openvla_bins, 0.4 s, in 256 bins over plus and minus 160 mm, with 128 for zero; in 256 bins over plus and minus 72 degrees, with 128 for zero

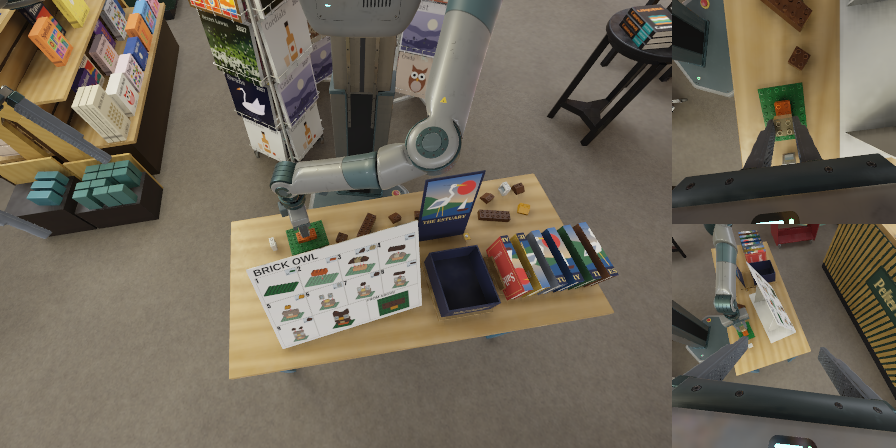R -398 -49 452, 59 51 62, -29 85 -43, 128. L -103 14 949, 6 47 88, 30 84 -46, 31. Base. Camera 910, -5 -46 -88

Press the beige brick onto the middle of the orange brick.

128 128 128 128 128 128 255 128 128 128 128 128 128 0 128 128 128
